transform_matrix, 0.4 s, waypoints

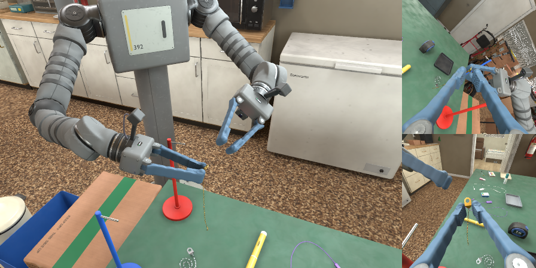R 740 -46 235, 49 83 -28, 87 -44 22, 13. L 715 35 272, 58 -77 -25, -50 -58 64, 14. Camera 1142 -181 646, -76 27 -59, 36 93 -3
right matrix: -0.061 0.870 0.489 0.740 0.352 -0.439 0.826 -0.046 0.934 0.222 -0.280 0.235; gripper: 0.013
left matrix: 0.641 -0.499 0.583 0.715 0.250 -0.583 -0.773 0.035 0.726 0.641 -0.249 0.272; gripper: 0.014

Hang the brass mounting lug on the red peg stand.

right matrix: 0.408 0.720 0.561 0.705 -0.023 -0.606 0.795 -0.035 0.913 -0.337 -0.231 0.279; gripper: 0.007
left matrix: 0.644 -0.502 0.577 0.697 0.245 -0.579 -0.778 0.056 0.725 0.642 -0.250 0.283; gripper: 0.040
